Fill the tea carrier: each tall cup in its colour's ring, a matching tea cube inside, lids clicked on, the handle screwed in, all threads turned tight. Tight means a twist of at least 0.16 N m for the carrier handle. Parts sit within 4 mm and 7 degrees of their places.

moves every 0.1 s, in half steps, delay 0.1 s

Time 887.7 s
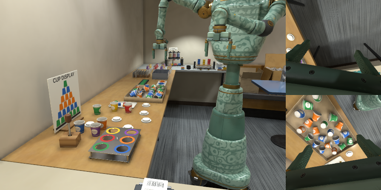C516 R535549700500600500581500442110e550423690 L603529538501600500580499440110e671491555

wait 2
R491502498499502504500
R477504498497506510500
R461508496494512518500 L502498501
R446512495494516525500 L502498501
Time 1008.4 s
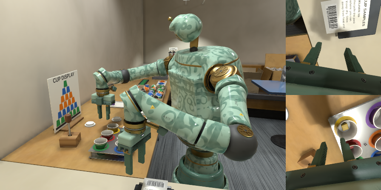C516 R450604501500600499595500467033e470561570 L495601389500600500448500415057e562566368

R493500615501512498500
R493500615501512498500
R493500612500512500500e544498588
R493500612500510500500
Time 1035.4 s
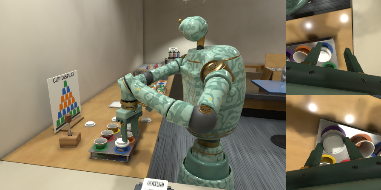C516 R485613492500600500532500405055e504564561 L488600437500600500445500417055e548565401

R500464510 L508500543
R496458542 L512502571
R494462578 L516502595
R493476602e477496600 L518502609
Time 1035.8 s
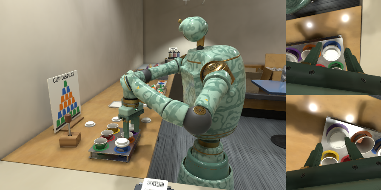C516 R485606497499600500532500405055e502561565 L489601448500600500445500417055e544566403

R492486614e485502609 L518502616
R492492614e493504610 L519504614501500498500
R492494614e499500607 L520504613
R492496614e508500606 L520504613
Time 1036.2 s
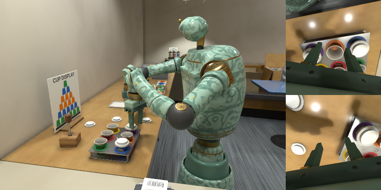C516 R483603520499600500532500405055e498561587 L493602472500600499445500417055e533566412

R493496615e516500605 L519502614e440504573
R492496617e522500604 L519502614e443504580
R492496614e528500599 L519502612e447502583
R492494614e536498595 L520502610e453500590
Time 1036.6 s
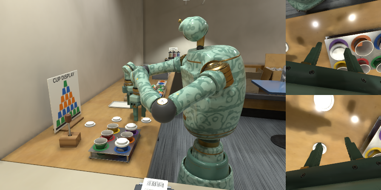C516 R481602544500600500532500405055e501561609 L497603495500600499445499417055e520567427

R492494617e543498592 L520504613e458500596
R493496615e547498588 L520504613e465500599
R493496612e550498580 L519504612e471502601
R493496610 L519504612e479502604
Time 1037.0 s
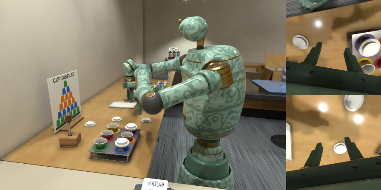C516 R479601568500600500532500405055e510561629 L500604519500600499445499417055e511566447

R493494605 L517506613e489504607
R495496584 L517514610e501512606
R497496558 L517524600e511522596
R498500529 L514534568
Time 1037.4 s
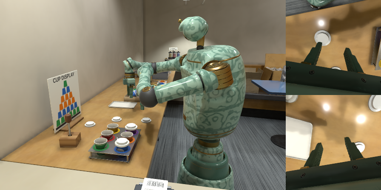C516 R478601587500600500532499405055e520560642 L504606542500600499445499417055e508566470

R498498509502502501500 L505536536
L502524514
hold
hold
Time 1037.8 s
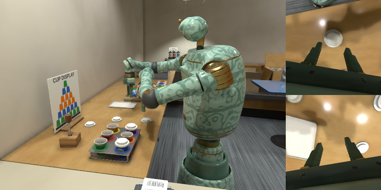C516 R478600589500600500531500405055e522560644 L505612550500600499445499417055e510572479

hold
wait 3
L500500497
hold
hold
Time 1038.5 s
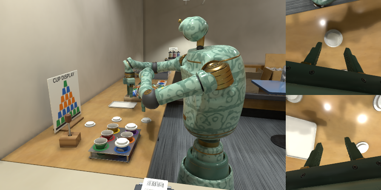C516 R478600589500600500531500405055e522560644 L505612550500600500445500417055e511572479

hold
L500514500
L499532502
L499554502e523548502
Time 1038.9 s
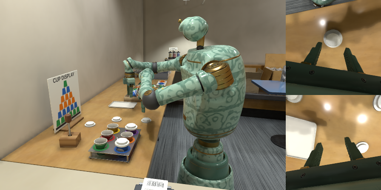C516 R478600589500600500531500405055e522560644 L505614549500600500445500417055e511573479

L499568502
L500562500
L500544500
L500524500
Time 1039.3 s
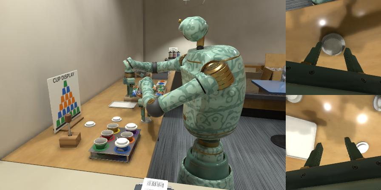C516 R478601589500600500531500405055e522560644 L505626550500600500445500417055e516582479

L500510500
L500502500
hold
hold
L503498500500500500489
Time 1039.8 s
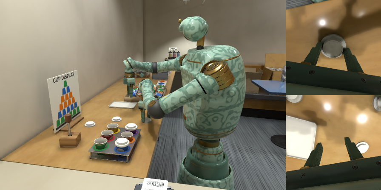C516 R478600589500600500531500405055e522560644 L505629550500600500445500417055e517585479

hold
hold
L500500500
hold
L500500500500500500496
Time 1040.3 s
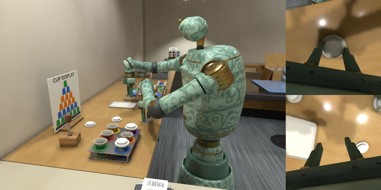C516 R478600589500600500531500405055e522560644 L505629550500600499445500417047e517585479

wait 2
R512500511 L500480500
R522502527 L501458498
R538504546 L501430496e474456495
R552506561 L498410489e467438490
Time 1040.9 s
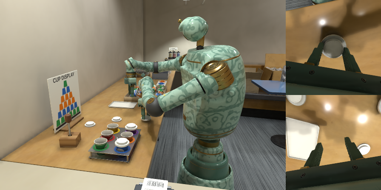C516 R480601593500600500531500405055e525560647 L505623550500600500445500417047e515582479

R560506570 L491404468e463428472
R564508575 L485408446e466426449
R565512576 L480432423e477446428
R562514574 L474456408e491466413
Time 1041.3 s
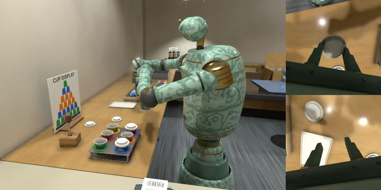C516 R493603608499600500531500405055e541556658 L502604542499600500445500417047e508568473

R558522569 L470478397e502486404
R552530561 L467490390e512496401
R536534542 L469498389e519504404
R519532522 L467500390e526506409
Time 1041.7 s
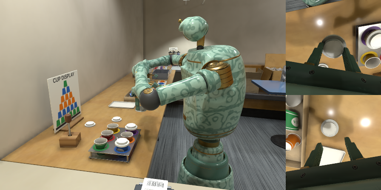C516 R504608622500600500531500405055e560546665 L496600520500600500445500417047e508564454

R507520508 L467502390e531506413
L467502390e537506418
L467500390e540506423
L471500393e542506431
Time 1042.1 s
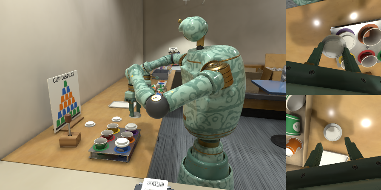C516 R506612623500600500531500405055e563543666 L489600498500600500445500417047e515566436

L469500394e541506438
R500500500 L471502403e538506449
L478504423e530506463
L485504446e521506476
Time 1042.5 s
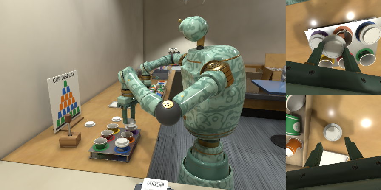C516 R506612623500600500531500405055e563543666 L483600477500600500445501417047e524567423

L492502474
R500500500502498501500 L497500490
hold
R503500500500500500500
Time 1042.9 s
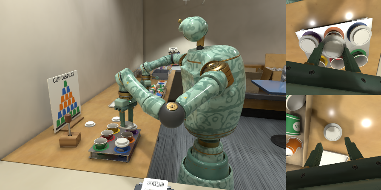C516 R505612623500600500531500405055e563544666 L481601472500600500445500417047e526568419

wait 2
R500498500
hold
R500502500 L500502500
R502516501 L500510500
R502532501 L501520498
R500554503 L501534498
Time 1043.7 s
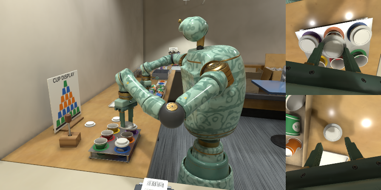C516 R506613623500600500531500405055e563544666 L481602472500600500445500417047e526569419

R500566503 L501542498
R502560501 L501540498
R502544501 L501530498
R502524501 L500522500
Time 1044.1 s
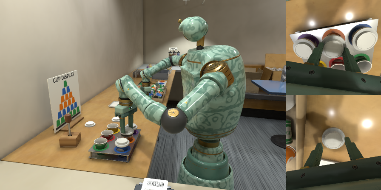C516 R506625624500600500531500405055e561548665 L481610471501600500445500417047e529574420

R500510500500500500490 L500518500e508522509
L500516500
L503518500
L503520500
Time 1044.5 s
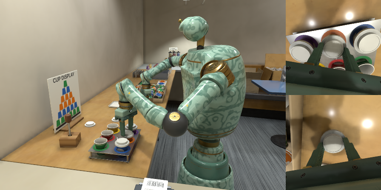C516 R506628624500600500531500405047e560549665 L481612471500600500445500417047e530578422

R500500500500500500496
hold
hold
L501508498
L501500498500500500510
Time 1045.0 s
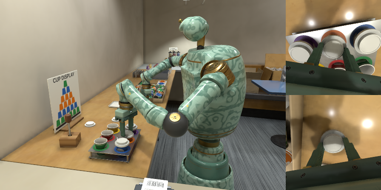C516 R506628624500600500531500405047e560549665 L481613471500600500445500417048e530578422

L501500498500500500507
hold
L502500501
R500496500 L502498501
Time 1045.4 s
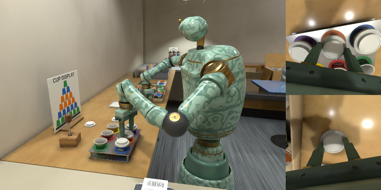C516 R506628624500600500531500405047e560549665 L481613471500600500445500417055e530578421

R501480498 L502484501
R500456497 L506466499
R498426493 L529452502
R496404485 L558450503
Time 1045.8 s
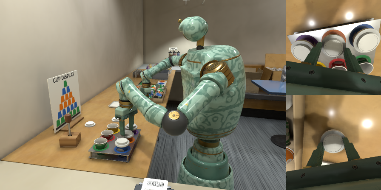C516 R506624624500600500531500405047e561547666 L482610471500600500445500417055e529575420

R490400463 L581462506e518466463
R480410440 L588474506e522476467
R469436414 L575486506
R463464400 L549492504
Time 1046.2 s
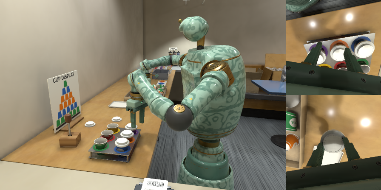C516 R503605617500600500531500405047e557547665 L496602472499600500445499417055e532568413

R460484390 L526496502
R461494388
R463498387
R463500390
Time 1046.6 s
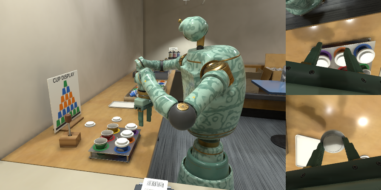C516 R495600595500600501531501405047e534559654 L503601473499600500445500417055e534566411

R463500390497500500500
R463500390
R461500388
R461500388
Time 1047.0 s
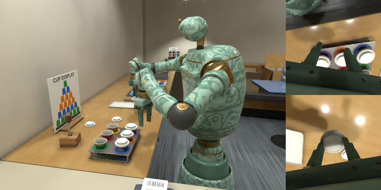C516 R488600572501600501531501405047e515561636 L503601473500600500445500417055e534566411

R461500388e444506398
R461500388e453508392
R463500390e463506392
R463500390e471502388
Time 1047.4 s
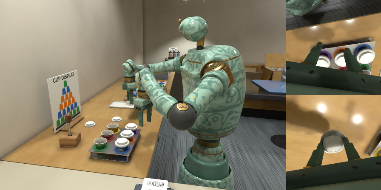C516 R479600549500600501531501405047e503561615 L503601473500600500445500417055e534566411

R463500392e480502387
R462500391e489500384
R461502388e497496378
R461502388e507492375
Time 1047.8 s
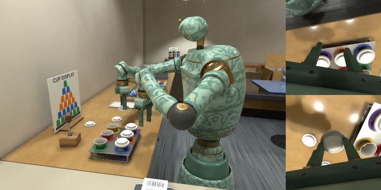C516 R471600526500600501531501405047e498560590 L503601473500600500445500417055e534566411

R462502394e516486372
R464504398497500500500e530476370
R473506420e534474388
R481508446e528476419
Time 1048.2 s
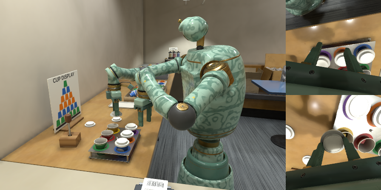C516 R463600503501600501531501405047e502556563 L503601473500600500445500417055e534566411

R489508472
hold
hold
hold
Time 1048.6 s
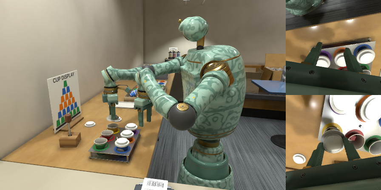C516 R461601495500600500531500405047e506553552 L503601473500600500445500417055e534566411

hold
R500518503
R499536504
R499546504
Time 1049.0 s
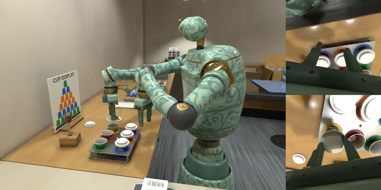C516 R461603496500600500531500405047e506554552 L503601473500600500445500417055e534566411

R499544504
R500534503
R500524500
R500516500
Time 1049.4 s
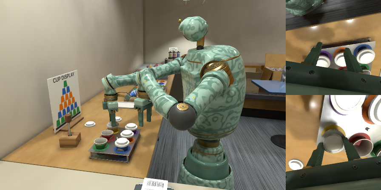C516 R460612496500600500531500405047e507558552 L503601473500600500445500417055e534566411

R503520500
hold
R502518501
hold
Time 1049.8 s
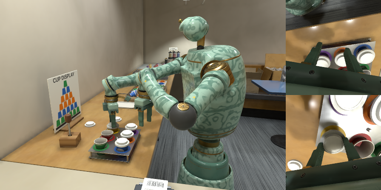C516 R460613496499600500531500405048e507559552 L503601473500600500445500417055e534566411

hold
R502506501
R502500501501500498510
R502500501501500498507
R502498501
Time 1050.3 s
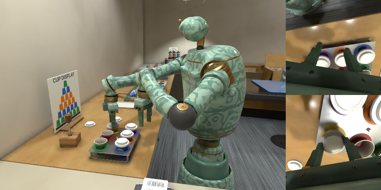C516 R460613496500600500531500405057e507559552 L503601473500600500445500417055e534566411

R502482501
R501464506
R502448534
R503442570 L499500504
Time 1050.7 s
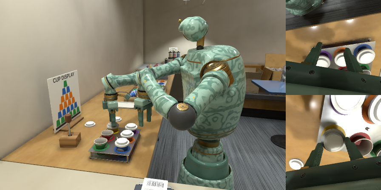C516 R460609497500600500531500405055e506557552 L503601473500600500445500417055e534566411

R503446595 L488500516
R503452605 L473502532
R503458605 L453506552
R505460606 L437508570e441516576
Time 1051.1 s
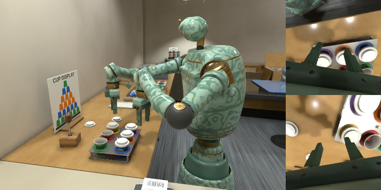C516 R461598514500600500531500405055e499559573 L500601476500600500445500417055e531566414

R504462608 L429508582e438518589
R505462609 L426508585e443516595
R505462606500502500500 L426508585e451512596
R505464599 L430508580e461510596
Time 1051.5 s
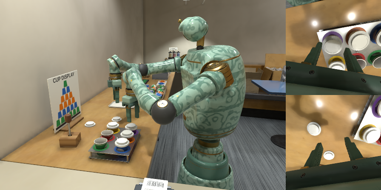C516 R462591535500600500531500405055e497556595 L486603492501600500445500417055e519569431

R504472578501500498500 L446506562e474510578
R504478555 L462504544
R502490527 L482504521
L492500507
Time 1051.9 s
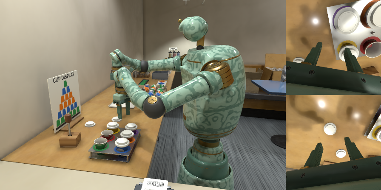C516 R462585552500600500531500405055e500552610 L474604505501600499445500417055e512570447

R502498501
hold
B500500499
B503497493
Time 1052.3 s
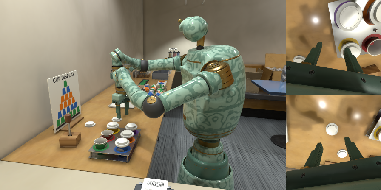C516 R462584553500600500531500405055e500551611 L473605506500600500445500417055e512571448

B507493483
B511487471
B515483461
B518480454
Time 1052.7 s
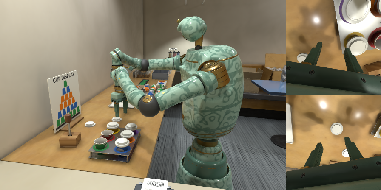C516 R461584562500600501527501404055e501551618 L470605514500600500441500419055e506571455

B518479452
B517480454
B516482458
B513486467
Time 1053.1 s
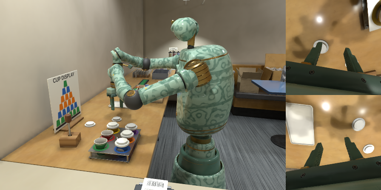C516 R459584589500600500513500401055e506551639 L461605540500600500431500428055e489571476

B509491478
B504496490
hold
hold
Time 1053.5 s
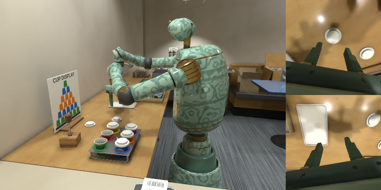C516 R459584603500600500506500400055e510551649 L458605554500600500426500433055e481571488

hold
hold
hold
hold
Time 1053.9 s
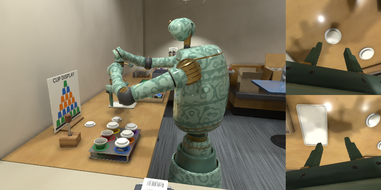C516 R459584602500600500507500400055e510551649 L458605553500600500426500433055e481571488

L500512500
L500530500
L502552501
L500568503
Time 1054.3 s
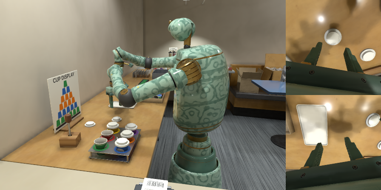C516 R459584602500600500507500400055e510551649 L458609553500600500426500433055e482573488

L499578502e533564512
L499574502e535560514
L500558500
L502540501
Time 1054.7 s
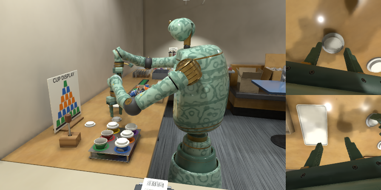C516 R459584602500600500507500400055e510551649 L457624554500600500426500433055e488585491

L502522501
L500510500
hold
hold
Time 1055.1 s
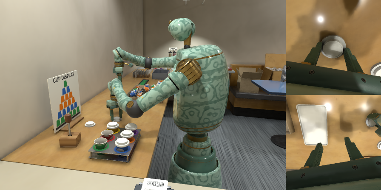C516 R459584602500600500507500400055e510551649 L457629554500600500426500433055e491588491

L502498501500500500490
hold
hold
hold
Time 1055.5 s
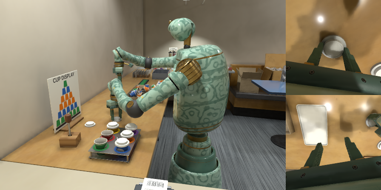C516 R459584602500600500507500400055e510551649 L457629554500600500426500433047e491588491

hold
L501500498500500500496
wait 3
L500482500
L501460498
L501430496
L503412490
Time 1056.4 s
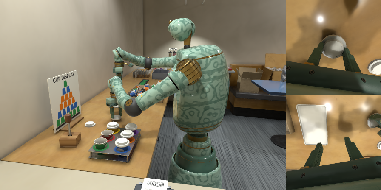C516 R459584602500600500507500400055e510551649 L457624554500600500426500433047e489586491

L502404471
L500410450
L499428424
L503450407
